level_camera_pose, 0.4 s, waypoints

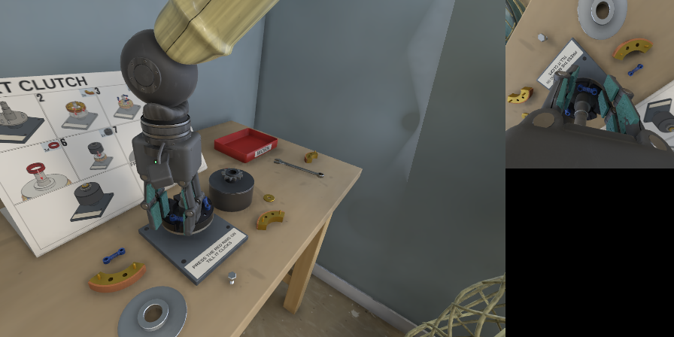R -105 282 307, 1 100 0, -99 1 13, 46. Camera 375, 5 50 86, 100 -10 0
R474570327501600500401501513046

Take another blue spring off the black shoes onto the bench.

R474572327501600500401501512034
